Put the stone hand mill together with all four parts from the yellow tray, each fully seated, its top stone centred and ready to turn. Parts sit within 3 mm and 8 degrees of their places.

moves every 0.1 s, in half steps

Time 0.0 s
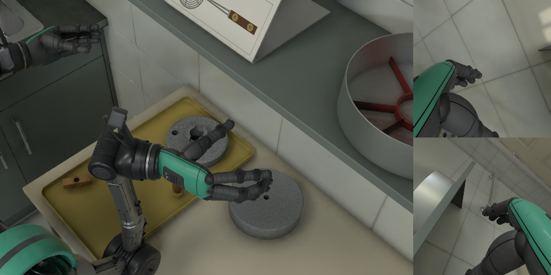C551 R518668375589497546546500411096t515488623i521606624m504606625r487607622l472604602e463755370 L437694472600503501501470405096t515512623i521394624m504394625r487393622l472396602e319731457

hold
Lm500502500
Li498500500m500519499r500511501l500502501
Li496500500m500544485r500542494l502524507
Li495500500m502556462r502564467l506554496
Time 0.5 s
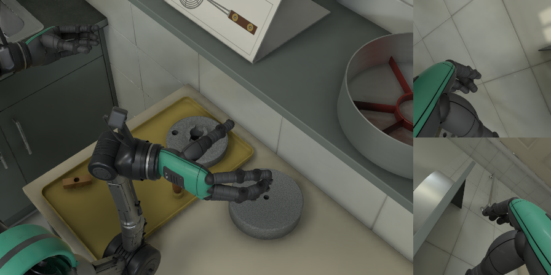C551 R518668375589497546546500411096t515488623i521606624m504606625r487607622l472604602e463755370 L437694472600503501501470405087t515512623i518395624m504426618r487421621l473409608e319731457

Lm502542456r503552448l507562468
Li498500500m502519468r502524454l504539454
Lr501504475l502512462
Lm500502493
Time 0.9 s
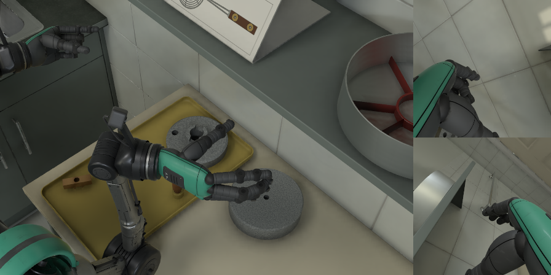C551 R518668375589497546546500411096t515488623i521606624m504606625r487607622l472604602e463755370 L437694472600503500501470405072t515512623i516395624m506456579r490460569l478461563e319731457

Lm500500495r500500498
Rm500498500 Lr500500498l500500498
Ri498500500m500481499r500489501l500498501
Ri496500500m500456485r500458494l502476507
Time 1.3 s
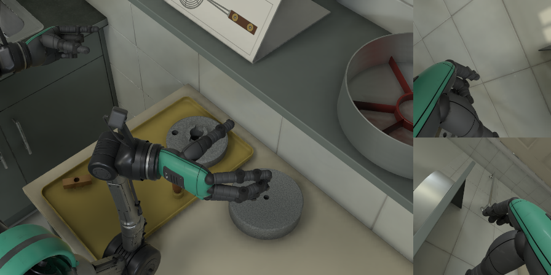C551 R518668375589497546546500411096t515488623i520606624m504595625r487600622l472603603e463755370 L437694472600503501501470405072t515512623i516395624m506456574r490460566l478461560e319731457

Ri495500500m502444462r502436467l506446496
Rm502457456r503448447l507438468
Ri498500500m502481468r502477454l504461454
Rr501497475l502488462
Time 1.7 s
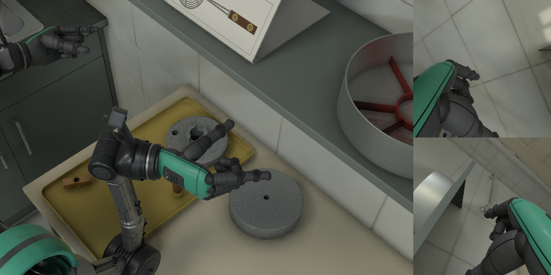C551 R518668375589497546546500411071t515488623i516604624m506544580r490541571l478538570e463755370 L437694472600503501501470405072t515512623i516395624m506456574r490460566l478461560e319731457

Rm500499494r500500493
Rm500500495r500500498
Rr500500498l500500498 B498497500
B494489500
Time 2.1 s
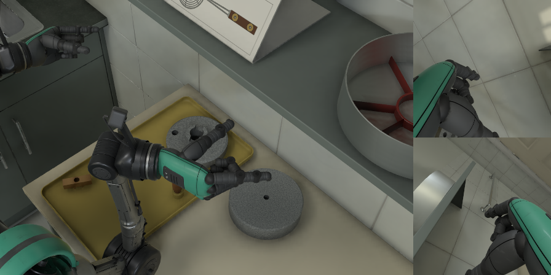C551 R518668375589497546546499411072t515488623i516605624m506544575r490541567l479539560e463755369 L437695472600503500501469405072t515512623i516395624m506456574r490460566l478461560e319731456

R501500496 B488478500
B483468500
B480462500
B479460500
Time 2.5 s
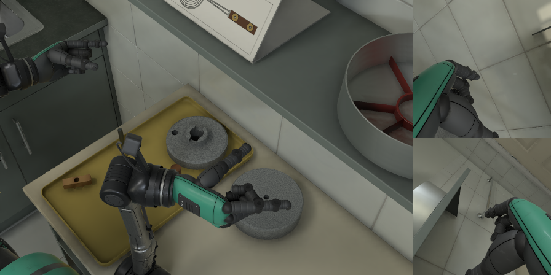C551 R525668360589497546546500411072t515488623i516605624m506544574r490540566l478539560e469755357 L444694457600503500501470405072t515512623i516395624m506456574r490460566l478461560e325731444

B479461499
B482466499
B486475500
B492486500
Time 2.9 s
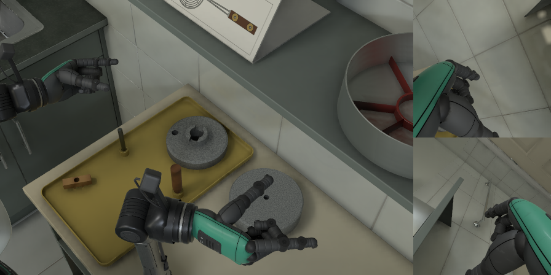C551 R532668346589497546546500411072t515488623i516605624m506544574r490540566l478539560e476755343 L451694443600503500501470405072t515512623i516395624m506456574r490460566l478461560e332731430

hold
hold
hold
hold
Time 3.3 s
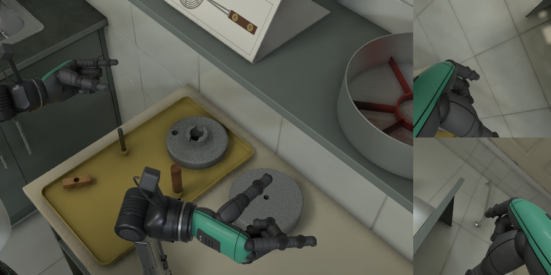C551 R531668347589497546546499411072t515488623i516605624m506544574r490540566l478539560e477755342 L451695445600503500501469405072t515512623i516395624m506456574r490460566l478461560e333731429

hold
hold
hold
hold
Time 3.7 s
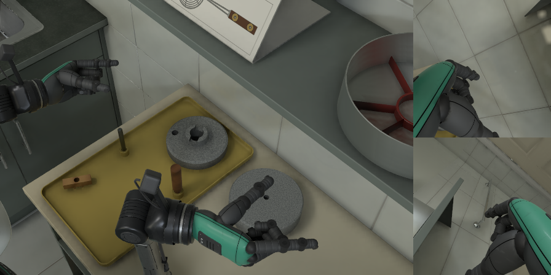C551 R532668347589497546546500411072t515488623i516605624m506544574r490540566l478539560e477755342 L451694444600503500501470405072t515512623i516395624m506456574r490460566l478461560e333731429

L496512503501500504500t500495501i499505501
L494526503503500510500t500489501i499511501
L489546506506500517500t500489501i500511501
L485562508507500523500t500487500i500512500
